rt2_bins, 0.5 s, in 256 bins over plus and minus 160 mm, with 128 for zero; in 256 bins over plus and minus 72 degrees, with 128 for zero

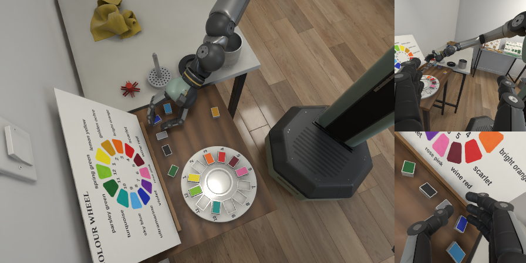R 645 -478 62, 81 -9 -58, 27 -82 50, 20, tips 0 -20 145, 23 18 146, 0 18 146, -23 17 146. L 515 86 327, -24 -97 -7, -97 23 10, 126, tips 0 76 145, 23 -74 147, 0 -74 147, -23 -74 147. Camera 788 -184 748, -27 -26 -93, -69 72 0

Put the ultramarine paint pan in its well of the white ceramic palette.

0 124 111 121 127 128 116 214 128 128 128 128 128 128 128 128 128 128 128 128 128 128 128 128 128 128 0 128 128 128 128 128 128 128 128 128 128 128 128
